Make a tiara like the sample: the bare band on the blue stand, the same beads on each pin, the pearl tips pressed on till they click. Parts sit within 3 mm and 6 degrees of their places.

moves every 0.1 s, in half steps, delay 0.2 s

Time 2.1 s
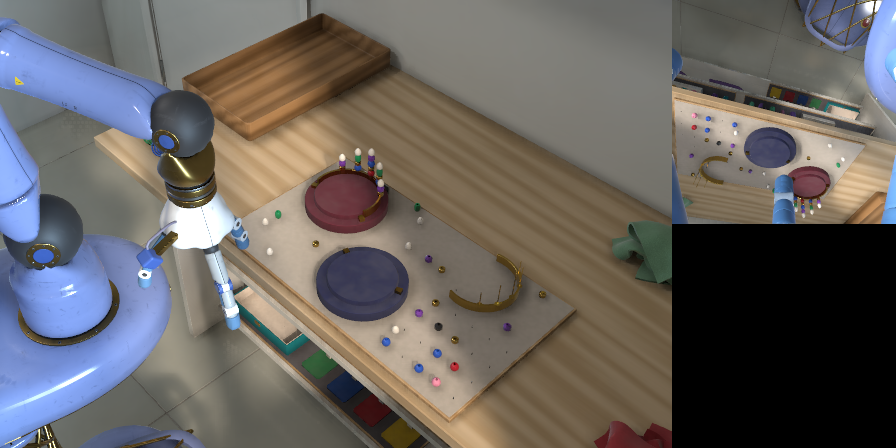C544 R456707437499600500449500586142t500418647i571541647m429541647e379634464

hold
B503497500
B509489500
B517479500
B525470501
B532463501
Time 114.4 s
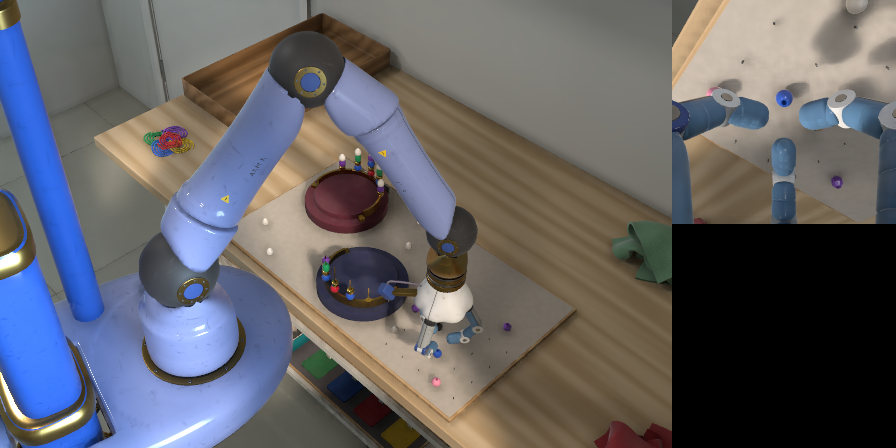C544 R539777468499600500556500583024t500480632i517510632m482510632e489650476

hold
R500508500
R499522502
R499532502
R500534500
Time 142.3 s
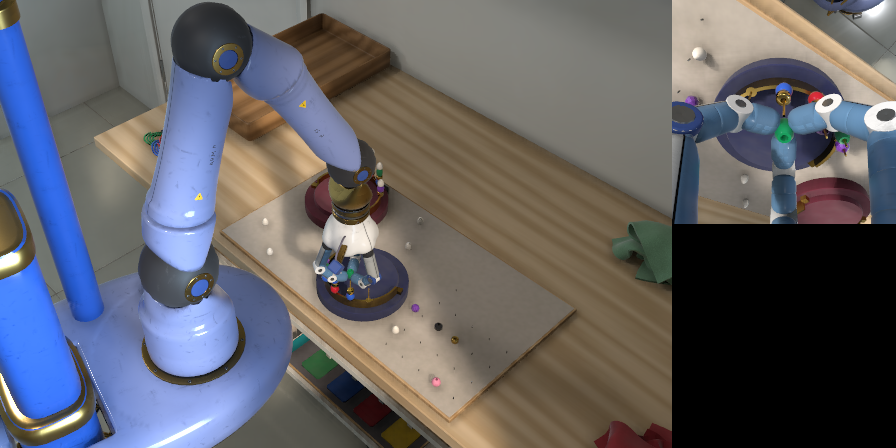C544 R503766492499600500429500570008t500488632i511506632m489506631e462636469

R500532500e521512526
R498522499
R498506499
hold
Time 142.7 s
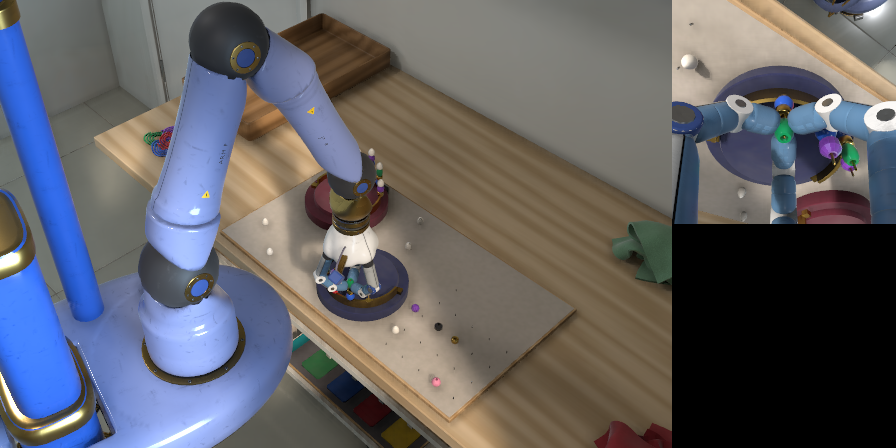C544 R503772492499600500429499570008t500488632i511506632m489506632e467639473

hold
hold
hold
hold
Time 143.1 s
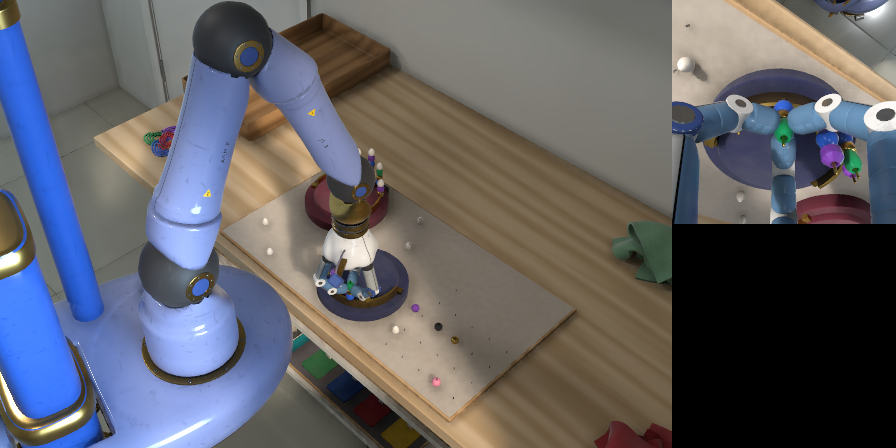C544 R503772492499600500429500570008t500488632i511506632m489506632e467639474

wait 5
Ri495497496m505497497
Rt500502499i498498499m502499499
Rt500499500i500500501m499500500
Ri501501500
Rt500498500i501501500m499501500
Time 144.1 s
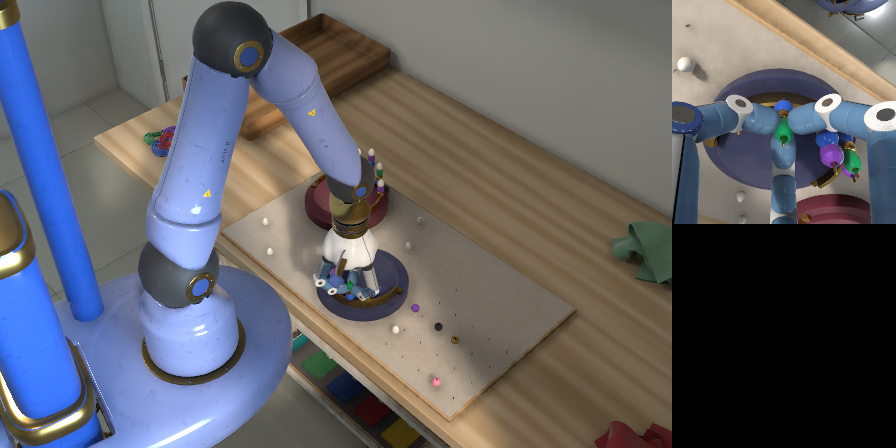C544 R503772492499600500429500570008t500488632i511506632m489506632e467639474

Rt500498499i502501499m498501499
Rt500496500i504502500m497502500
Rt500494500i505503500m495503500
hold
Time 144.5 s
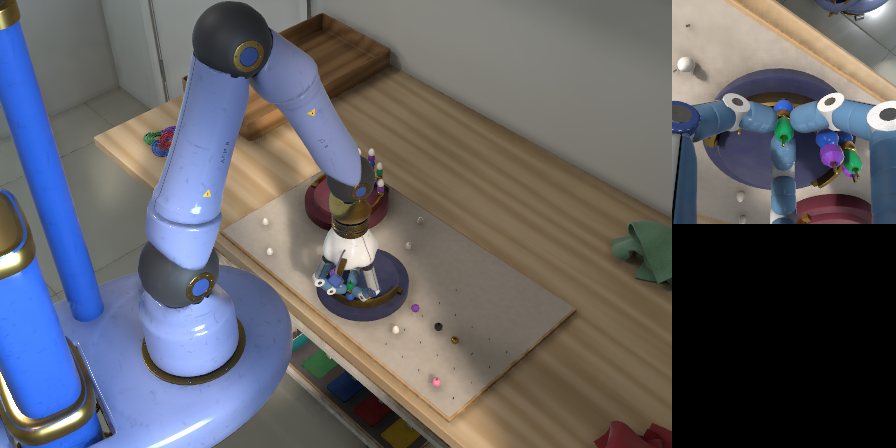C544 R503772492499600500429500570012t500486632i512507632m488507632e467639473

hold
hold
R500482500
R502458501t500500501
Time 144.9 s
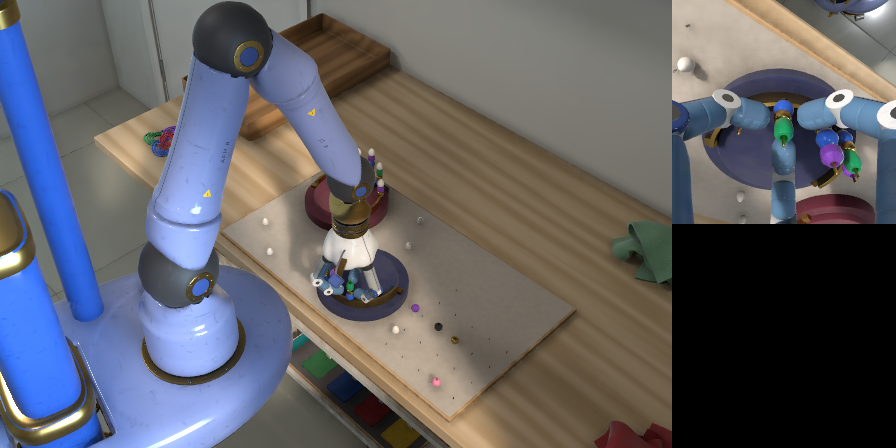C544 R503772492499600500429500570023t500480632i517509632m483509632e467639474

R523460491500496500500
R555482479500490500500
R579506471500486500500
R590522466498484499500
